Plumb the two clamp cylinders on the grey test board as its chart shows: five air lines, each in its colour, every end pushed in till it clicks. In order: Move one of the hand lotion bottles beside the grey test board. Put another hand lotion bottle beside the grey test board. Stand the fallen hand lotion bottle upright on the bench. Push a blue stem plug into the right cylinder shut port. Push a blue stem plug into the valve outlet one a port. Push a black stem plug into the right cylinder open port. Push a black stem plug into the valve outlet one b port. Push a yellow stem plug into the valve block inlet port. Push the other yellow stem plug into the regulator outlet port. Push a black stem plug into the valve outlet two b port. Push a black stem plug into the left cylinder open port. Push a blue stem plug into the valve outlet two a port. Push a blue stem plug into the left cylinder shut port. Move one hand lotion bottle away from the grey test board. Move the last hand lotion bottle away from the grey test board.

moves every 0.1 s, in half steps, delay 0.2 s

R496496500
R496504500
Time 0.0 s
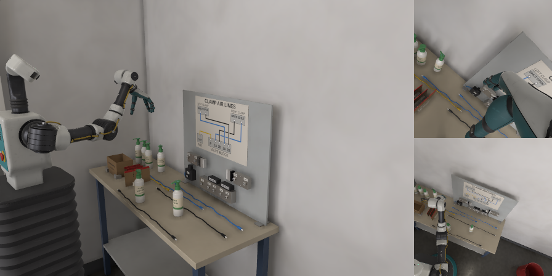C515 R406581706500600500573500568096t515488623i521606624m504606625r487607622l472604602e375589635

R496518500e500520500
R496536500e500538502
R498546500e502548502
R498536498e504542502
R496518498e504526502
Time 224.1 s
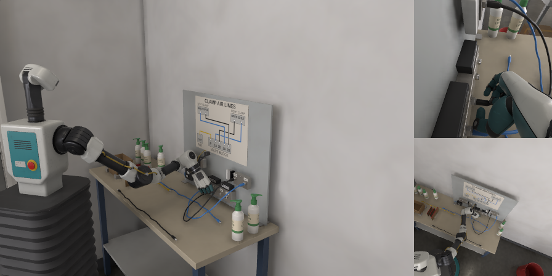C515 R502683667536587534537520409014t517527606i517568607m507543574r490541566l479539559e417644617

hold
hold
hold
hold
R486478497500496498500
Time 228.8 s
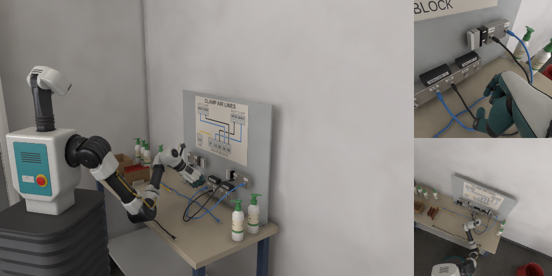C515 R483665647509587549592512463013t517527606i517567607m507543574r490541566l479539559e428661568

hold
hold
hold
R485508517498492500500
R475522536498482502500
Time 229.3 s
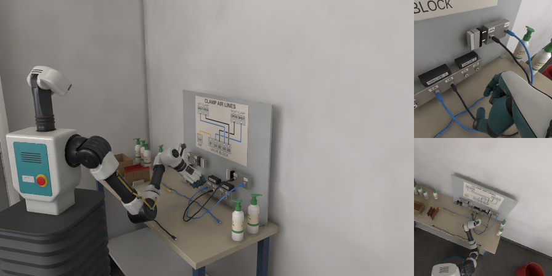C515 R483665646508587549592512463013t517527606i517567607m507543574r490541566l479539559e428661568

R460534555496472502500
R453538566498466500500
R446540576498462498500
R444538579498462496500
R442534583498462494500
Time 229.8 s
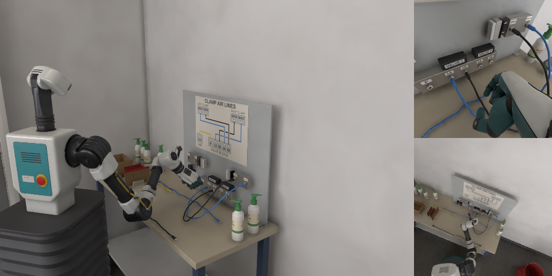C515 R475672658497588548598513482013t517527606i517567607m507543574r490541566l479539559e419663575

R442532585497462492500
R443528587497462492500
R443522587497462492500
R441516589497462492500
R439512587499462492500
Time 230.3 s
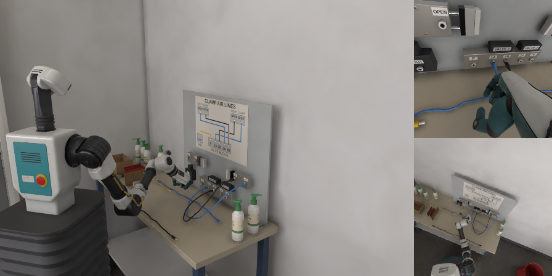C515 R460682680487590542599508515013t517527606i517567607m507543574r490541566l479539559e407660587

R434510585499462492500
R434510581499464492500
R441518567499468492500
R452528552500474494500
R468534529502484496500
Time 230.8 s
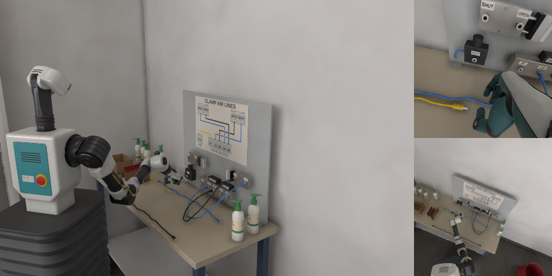C515 R445686701480592535589502546013t517527606i517567607m507543574r490541566l479539559e400653600

R483532513
R494522500
R498506498500500500500
R498496498
hold
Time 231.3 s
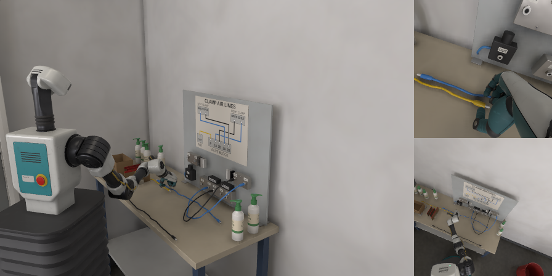C515 R439694707479592533584500555013t517527606i517567607m507543574r490541566l479539559e399651602

hold
R502512504500494500500t500501500i500499500
R505528510500490500500t501506498i501495498m500500499r500500498l500500499
R505538510502490500500t500502499i500498499m499500500r500499500l500500501
R503534508502492500500t501506498i501494498m500500498r500500498l500500499
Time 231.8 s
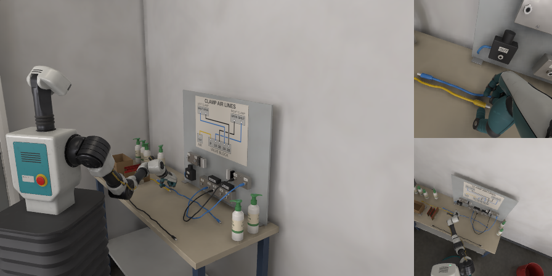C515 R439696708478592532582500557012t517527606i517566607m507543574r490541566l479539559e400650603

R500526502t500499501i500500501m500500501r500500501l500500501
R500512500500498500500t500504499i500495499m500500499r500500499l500500498
R498506498t499498501i499503502m500500502r500500501l500500501
Rt500498501i499504503
Ri499505503
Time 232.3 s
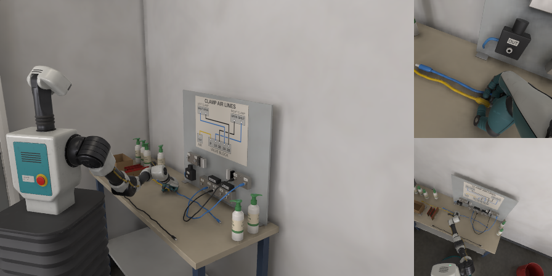C515 R440702709476592532579500561004t518533605i518561606m506543573r490540565l479539558e402648605

Rt500504501i500498503
Ri500497502
Ri500497501
Rt500503499i500495500
Rt500500499i500499500
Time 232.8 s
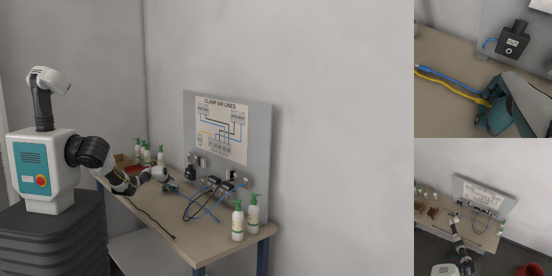C515 R441702709477592532580499561002t517534607i518559608m506543574r490540566l479539560e402648605

Rt501505496i501494497m500500498r500500498l500500498
Rt501511494i502489494m500500497r500500497
Rt501512494i502487494m500500497l501500497
Rm500500497r500500497
Rm500500497r500500497l501501498
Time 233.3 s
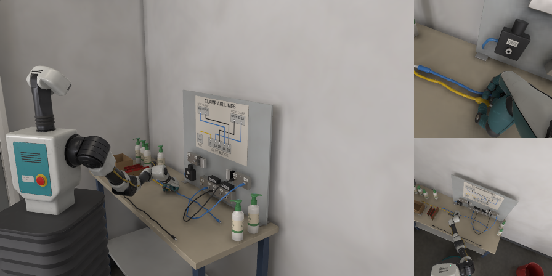C515 R441702710477592532580499561000t518536605i518558607m507543572r490540563l478539558e402648605

R492504495t501512494m500500497l501501498
R493494490m500500497r499500497l500500498
R496484480500502502500i503487493m500500497l500500498
R507476459502506502500m500500497r500501497l500500498
R517470438502512502500
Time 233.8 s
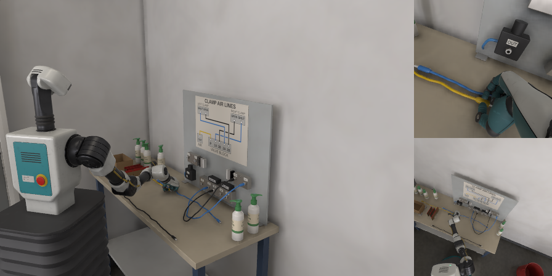C515 R441701709476592531579500561000t518536606i518558608m507543567r490540559l479540554e402650603

R528476416504516504500i503487492m500501498r500501498l500501498
R532484399506518504500
R535494387506520504500
R533496387504520504500m500501499r500502499l500501499
R531498385504522504500
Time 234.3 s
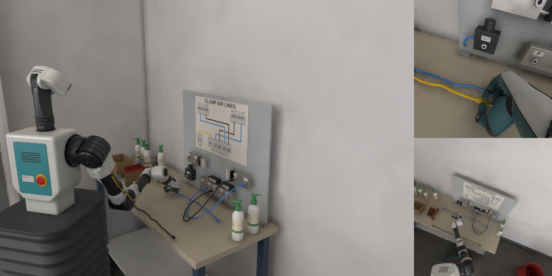C515 R447697690478590538586499551000t518536606i518557608m507544564r490541556l478541552e403663584

R525496388506520504500
R519498384506520504500
R515496384506518502500
R513498383506520502500
R511498385506518502500
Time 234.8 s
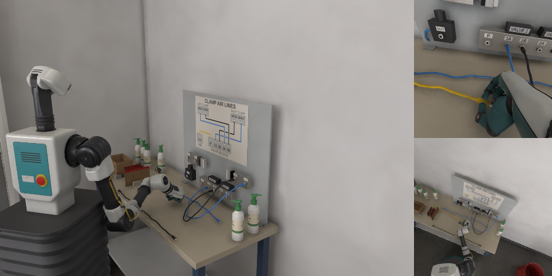C515 R454697662483587546594500534000t518536606i518557608m507545563r490543556l478542551e407671555

R507502387506518502500
R506506393506518502500
R505514409504514502500
R505520429502510502500
R501524458502508500500
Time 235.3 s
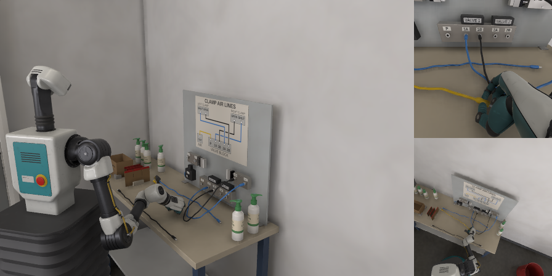C515 R457698633490584553598500518000t518536606i518557608m507545563r490543556l478542551e412668525

R500522480t501509495i502490495
R498514494t501503498i501496498
R500506498t500499500i500501500
Rt499497500i499503500
Rt499495500i499505500
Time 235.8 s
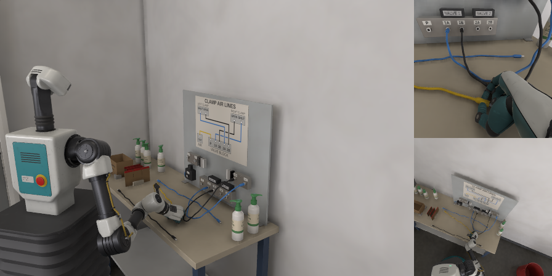C515 R458702625493584554599499514001t518536606i519557608m507545563r490543556l478542551e412666519

Rt499492500i499510500m500499505r500498504l500498504
Rt499490501i499511500m500500506l500499503
Rt499491501i499509500m500500506r500498507l501498505
Ri499505500m500500505r500499506l501500503
Rt499501501i500498500m500499505r500500506l501499505
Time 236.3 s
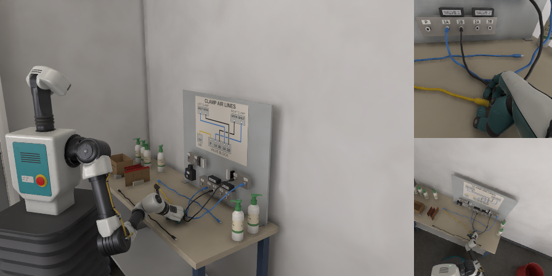C515 R458702625493584554599499514015t518526606i517568607m507545568r490541559l478540554e412665518

Rt500508499i501492498m500499501r499500501l500500502
Rt500513497i502487496m500500497r500500498l500500498
Rt501513495i502488495m500500497r500500497l501500497
Rt500496501i499504502m500500502r500500502l500500502
Rt499492503i498508504m500500502
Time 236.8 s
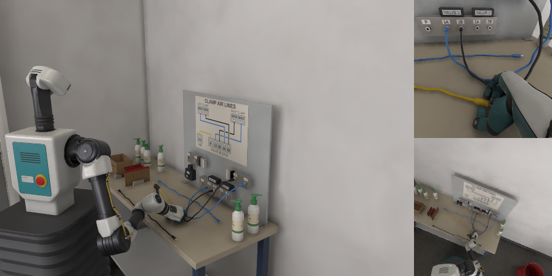C515 R458702625493584554599499514004t518533604i519560604m507544570r490540563l479540556e412665518

Rt499491503i498509504m500500502r500500503l500500504
Rt500497501i500503501m499500503r500500503l500500503
Rt500498501i500501500
Rm499500503r500501501
Rm500500502
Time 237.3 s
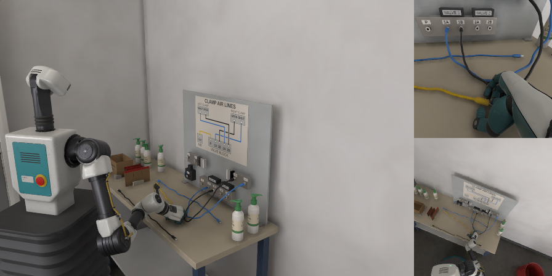C515 R458702625493584554599499514013t518527606i517567608m506543573r490540567l479539561e412665518

Ri500499500
Rl501499500
Rt499498501l501499499
hold
Rr499500499
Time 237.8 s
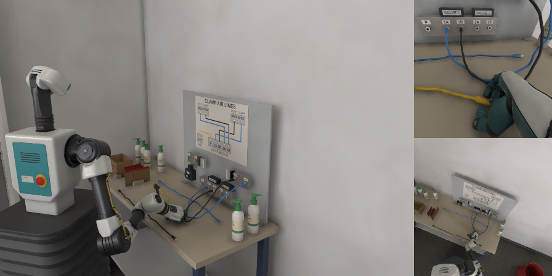C515 R458702625493584554599499514013t518527606i517567608m506543575r490540567l479539561e412665518

Rm500501500
Rl500501499
Rt499499500
Rr501500500
hold
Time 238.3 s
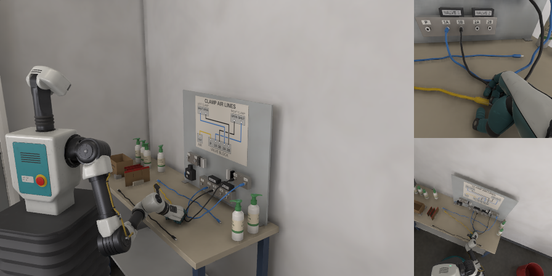C515 R458702625493584554599499514014t518527606i517567608m506544574r489540566l479539560e412665518

hold
hold
hold
Rm501500500
hold
hold
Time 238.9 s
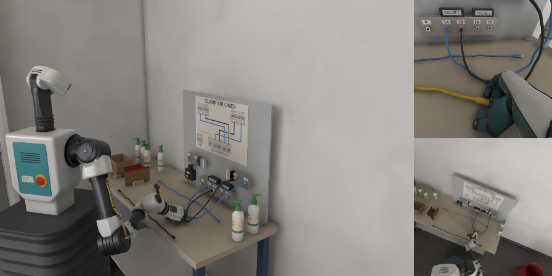C515 R458702625493584554599499514014t517526606i517567608m506544574r490540566l479539559e412665518

Rr499500500
Rt499500501m500499500
hold
hold
Rm499500501
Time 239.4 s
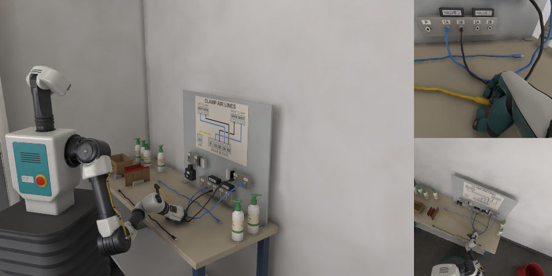C515 R458702625493584554599499514013t517527606i517567608m507543574r490540566l479539559e412665518

Rl500499501
Rr501500500
hold
hold
Rl500501499
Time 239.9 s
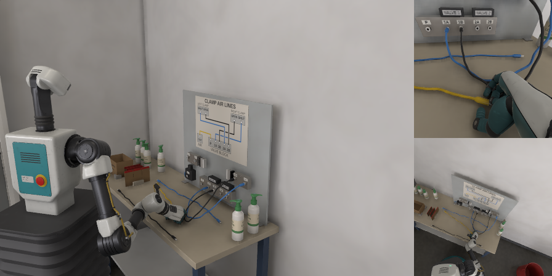C515 R458702625493584554599499514013t517527607i517567608m506543574r490540566l479538560e412665518

Rt499499501m500501500
Rr499500500
hold
hold
Rt499499500
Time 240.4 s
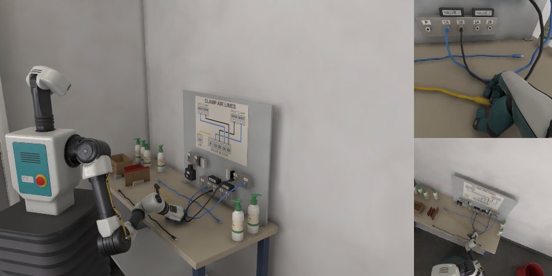C515 R458702625493584554599500514013t517527607i517567608m506544574r490540566l478539559e412665518

hold
hold
Rm500500501r501500500
hold
hold
Rl501500501
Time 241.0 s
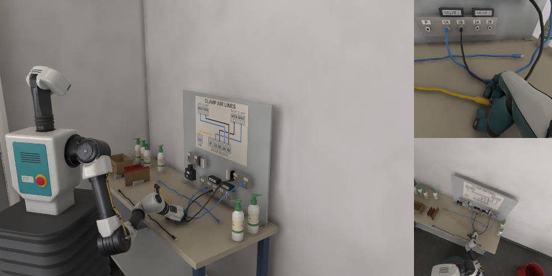C515 R458702625493584554599499514013t517527606i517567608m506544574r490540566l478539559e412665518

Rt499499501
hold
hold
Rr499500499
Rl500499500
hold
hold
Rl500500499
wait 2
Rm500499500r500500501
hold
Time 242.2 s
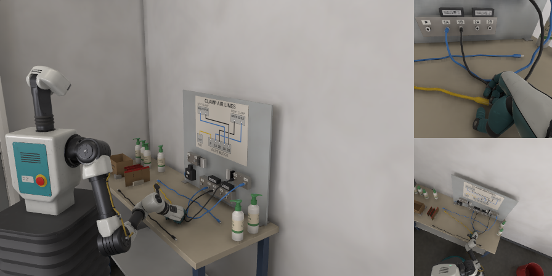C515 R458702625493584554599499514013t517527606i517567608m506544575r490540566l479539559e412665518

hold
hold
Rm500501500
hold
hold
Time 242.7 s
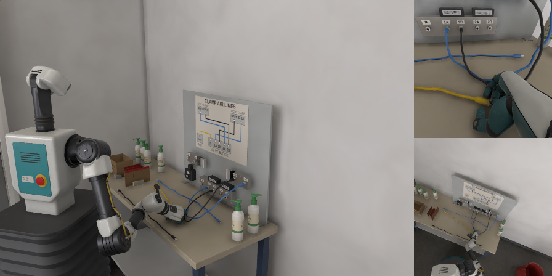C515 R458702625493584554599500514013t517527606i517567608m506543574r490540566l479539559e412665518

Rr501500500
hold
hold
Rm500500501r500501500
hold
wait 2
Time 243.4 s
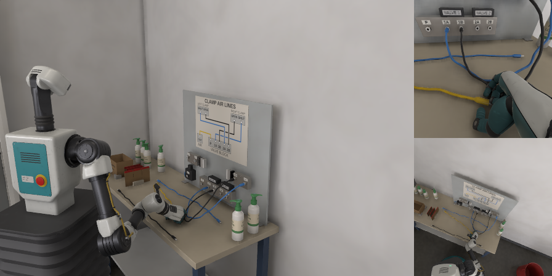C515 R458702625493584554599499514013t517527606i517567608m506543574r491540566l479539559e412665518

Rt499499500
Rr499500500
hold
hold
hold
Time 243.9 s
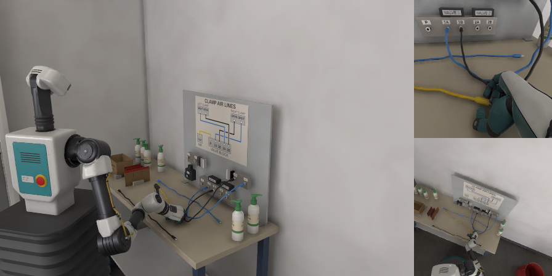C515 R458702625493584554599499514013t517527606i517567608m506543574r490541566l479539559e412665518

hold
Rr500499500l500501501
hold
Rt499500500
hold
Rl501500500
hold
Rr501501500
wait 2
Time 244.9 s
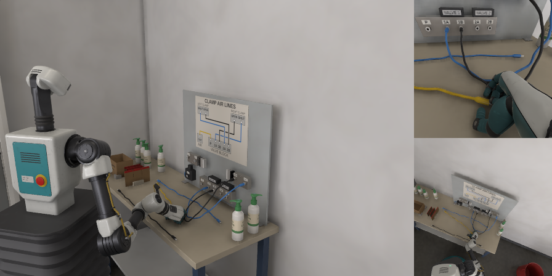C515 R458702625493584554599499514013t517527606i517567608m506543574r490540566l479539560e412665518

hold
Rl500499500
Rr499500500
Rm499501500
hold
hold
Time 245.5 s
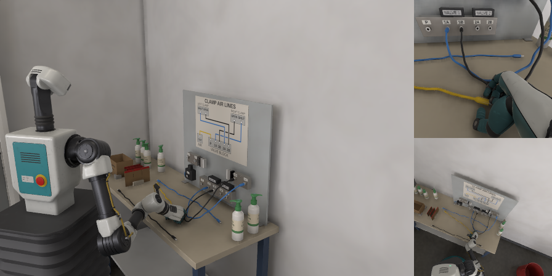C515 R458702625493584554599499514013t517527606i517567608m506544574r490540566l479539560e412665519

hold
Rm500500501l500501500
hold
hold
Rm501500501l500500499
hold
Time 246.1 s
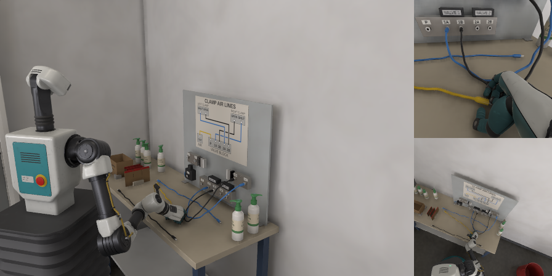C515 R458702625493584554599499514013t517527606i518567608m505544574r490540566l479539560e412665518

hold
hold
Rr501500500l501500500
hold
hold
Rm500499500l500500501
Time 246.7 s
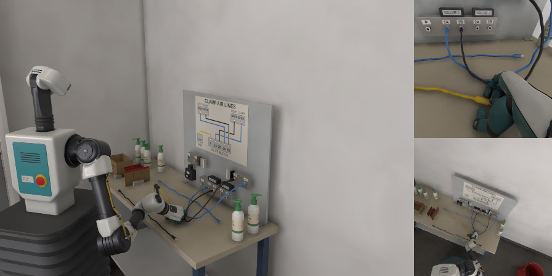C515 R458702625493584554599499514013t517527606i517567608m506544575r490540566l479539559e412665518

hold
hold
Rr499500500l500499500
Rt500499500
Rm499501500
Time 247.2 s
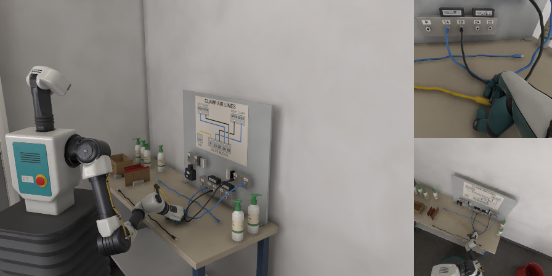C515 R458702625493584554599499514013t517527606i517567608m507543574r491540566l479539560e412665519

hold
hold
Rl501501500
Ri500501500m500500501
hold
hold
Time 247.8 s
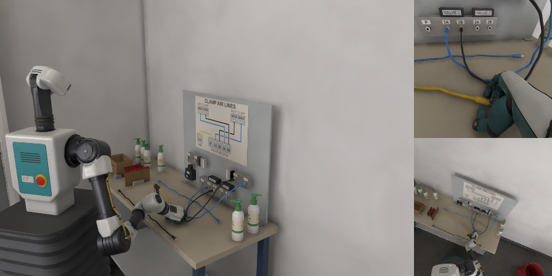C515 R458702625493584554599499514014t517526606i518567608m506544574r490540566l479539560e412665518

hold
hold
Rm501500501
Rr501500500
hold
